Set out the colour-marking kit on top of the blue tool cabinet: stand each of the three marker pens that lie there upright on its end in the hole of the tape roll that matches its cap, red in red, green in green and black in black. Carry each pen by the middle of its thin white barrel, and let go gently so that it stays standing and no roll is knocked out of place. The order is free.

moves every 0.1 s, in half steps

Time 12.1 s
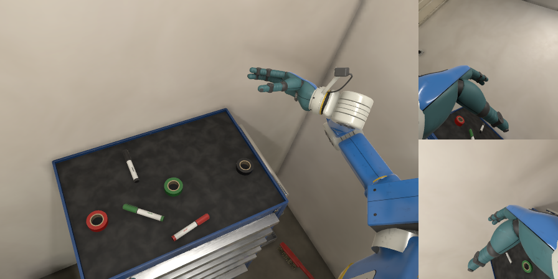C553 R544633398400495499497541591096t515488623i521606624m504606625e625691411 L494677288520494598592535484096t515512623i521394624m504394625e559743202

R501498498 L501498498
Rm500498500
Ri498500500m500481499
Ri496500500m500456485
Ri495500500m501444462
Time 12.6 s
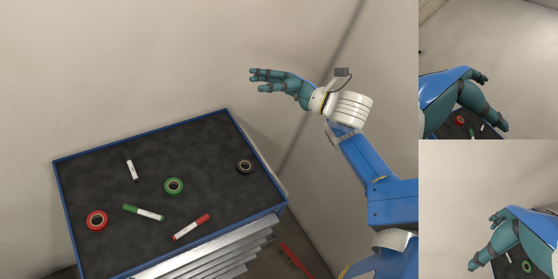C553 R544633398400496499498541591087t515488623i518605624m504574618e625691411 L494677288520494598592535484096t515512623i521394624m504394625e559743202

R504496498m502458456
Ri498500500m502481468
hold
Rm501498493
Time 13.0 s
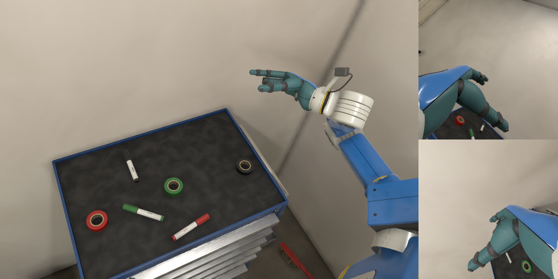C553 R544633398400496499498541591072t515488623i516605624m506544579e625691411 L494677288520494598592535484096t515512623i521394624m504394625e559743202

Rt500501500i499499500m500500495
R497504497507498498500t500511501i499489501
R488512498516492493500t500514501
R473528498531486484500t500515501i500485501
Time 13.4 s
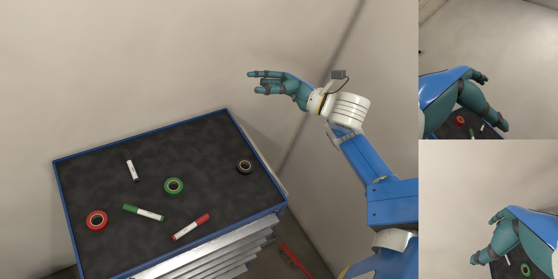C553 R542635398400499496496534594055t515499624i515595625m506544574e626692411 L494677288520494598592535484096t515512623i521394624m504394625e559743202

R457542501545480477500t500513500i500487500
R445558501554476472500t500513500i500487500
R436568499560472469500t500513500i500489500e543506502
R430574499562470469500t500502500i500498500e533496501
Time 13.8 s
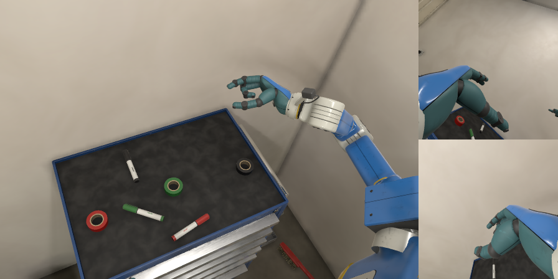C553 R530648398404523483482499598032t515514624i515579625m506544574e633694410 L494677288520494598592535484096t515512623i521394624m504394625e559743202

R429576498562470469500t500508499i501492499m500500498e519488503
R427578497565470468500t500502500i500495500m500499500e505484504
R426576496565472468500t500503500m500500501e491478505
R424574494562472469500t500501500m500500501
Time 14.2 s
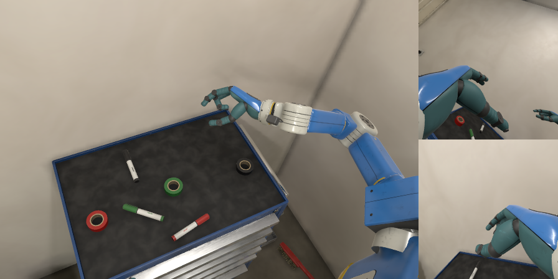C553 R518663397415548481463468587027t515517624i515575625m506543574e635691411 L494677288520494598592535484096t515512623i521394624m504394625e559743202

R424576494562472469500t501512498i501489498m500500498
R424578491562470469500t500499500i500499500m500500499
R424576491562470469500t500506499i500494499m500500499
R424576491564470467500t499496501i499506501m500500501
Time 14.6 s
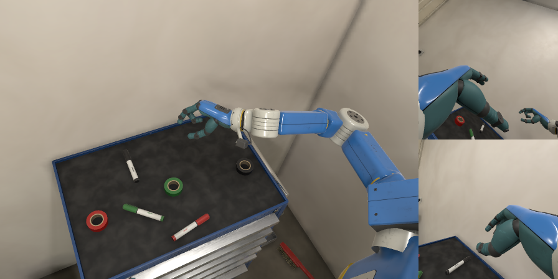C553 R501683397433574494435446554020t515522624i515569625m506543573e626688411 L494677288520494598592535484096t515512623i521394624m504394625e559743202

R424578491564472467500
R424578489562472469500
R424580489562470469500
R424580489564470467500
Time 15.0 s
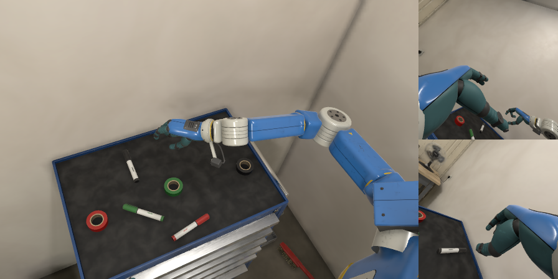C553 R486700397450585518416448515024t515519624i515574625m506543574e612685409 L494677288520494598592535484096t515512623i521394624m504394625e559743202

R426580488562472469500e415482471
R426580488564472470500
R430584491564472470500
R434586492562472469500
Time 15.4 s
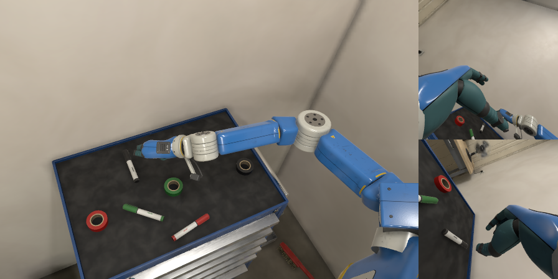C553 R471717396463580546407469478025t515519624i515574625m506543574e595683402 L494677288520494598592535484096t515512623i521394624m504394625e559743202

R438588493560472469500
R448582493554476472500
R461574497543480479500
R476558501529486487500
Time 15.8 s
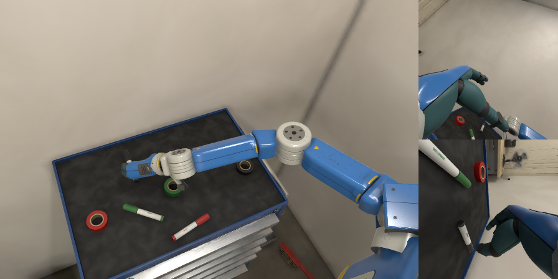C553 R461734396467567566409497458025t515519624i515574625m506543574e580684391 L493677288520494598592535484096t515512623i521394624m504394625e559743202

R489540504514494493500
R499520502
hold
R503498500 L504496501
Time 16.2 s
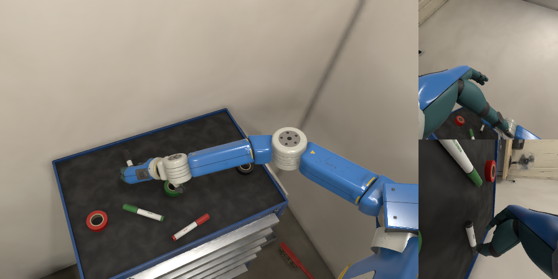C553 R460738396467565568410501456025t515519624i515574625m506543574e577686388 L494677288520494598592535484096t515512623i521394624m504394625e559743202

hold
R503498500
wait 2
R504494501
R506494499
R506494499
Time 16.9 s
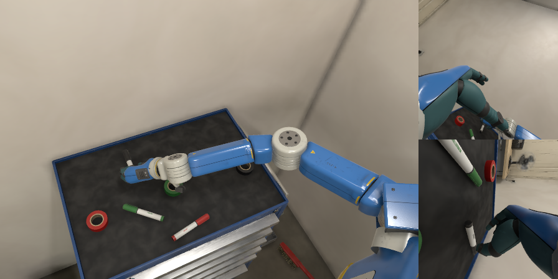C553 R460738396467565568410500456025t515519624i515574625m506543574e577686388 L494677288520494598592535484096t515512623i521394624m504394625e559743202

hold
hold
R503500503t500502500i500499500
R501510506t500504500i500497500
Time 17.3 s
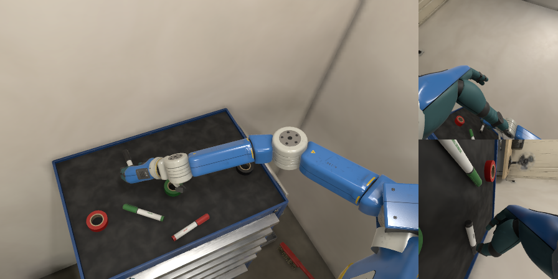C553 R460738397467565568410500456024t515520624i515574625m506543574e577686388 L494677288520494598592535484096t515512623i521394624m504394625e559743202

R498520512499498502500t501511498i501489498m500500498
R496530515t500504499i500495499m500501500
R496534517t501511498i502489498m500500498
R497530513t500496501i500503501m500500502
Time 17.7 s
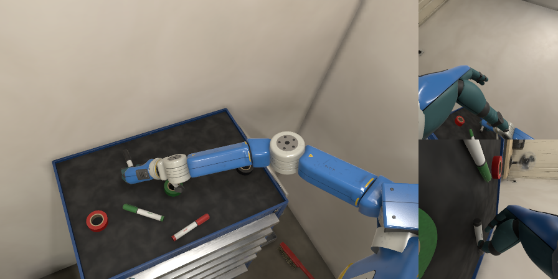C553 R459744400466566568410500456010t516529623i516565624m506543572e577689386 L494677288520494598592535484096t515512623i521394624m504394625e559743202

R499520507
R502508504
hold
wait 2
R503500500
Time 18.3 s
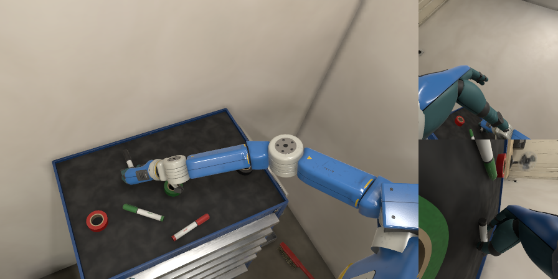C553 R459746400466566568410500456018t515523624i516570625m506543575e576691385 L494677288520494598592535484096t515512623i521394624m504394625e559743202

R503504500
R503506500
R503496500
hold
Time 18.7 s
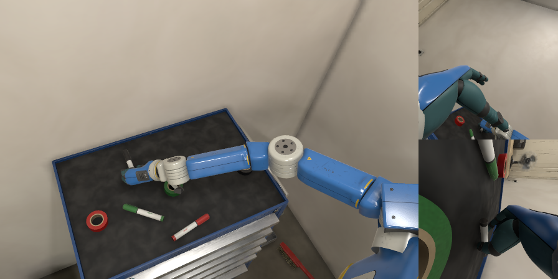C553 R459747400466565568410500456019t515523624i515570625m506543575e576692384 L494677288520494598592535484096t515512623i521394624m504394625e559743202

hold
hold
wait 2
Rt500503500i500499500
Rt500505500i500496500
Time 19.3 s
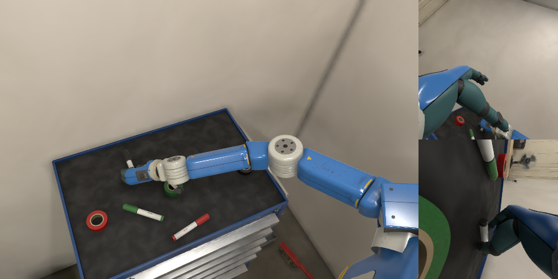C553 R459747400466566568410500456017t515524624i516570625m506543575e576691384 L494677288520494598592535484096t515512623i521394624m504394625e559743202

Rt500505500
Rt500505500i500496500
Rt500504500i500496500
Rt500504500i500496500
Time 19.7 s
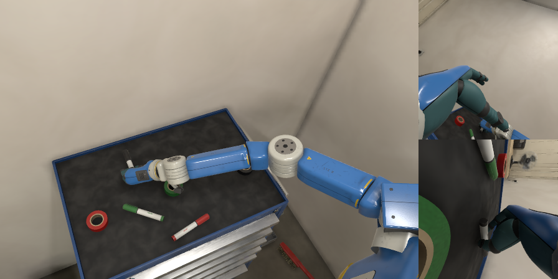C553 R459747400466566568410500456010t515529624i516565625m506543575e576691384 L494677288520494598592535484096t515512623i521394624m504394625e559743202

Rt500504500i500496500
Rt500504500i500496500
Rt500504500i500495500
Rt500501500i500499500
Rt501506498i501493498m500500498
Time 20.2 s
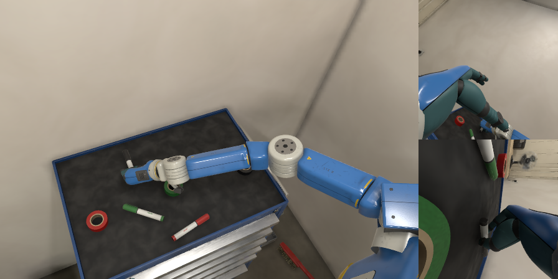C553 R459747400466566568410500456005t515532625i516561626m506543575e576691384 L494677288520494598592535484096t515512623i521394624m504394625e559743202

Rt501512496i502488496m500500497
Rt501515494i502485494m500500497
Rt501514495m500500497
Rt501515495i502485494m500500497
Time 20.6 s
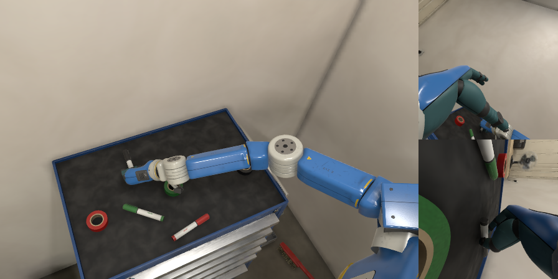C553 R459747400466566568410500456003t515534624i516560625m506544571e576691384 L494677288520494598592535484096t515512623i521394624m504394625e559743202

Ri502486495m500500497
Rm500500497
hold
R506494499m500500497
R510484500
